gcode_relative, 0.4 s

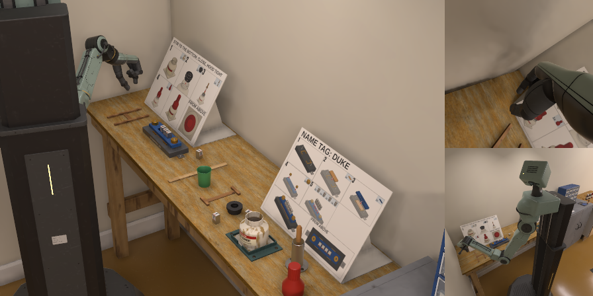R 589 -360 91, -8 -23 -97, 67 -73 12, 18, tips 20 30 148, 20 82 150, 8 53 90, -13 48 79. Base. Camera -2056 -41 1366, 83 -22 -52, -26 -97 0

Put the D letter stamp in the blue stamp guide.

G91 G1 X14.1 Y-34.9 Z-11.8 A-2.7 B11.0 C6.7 S18.1
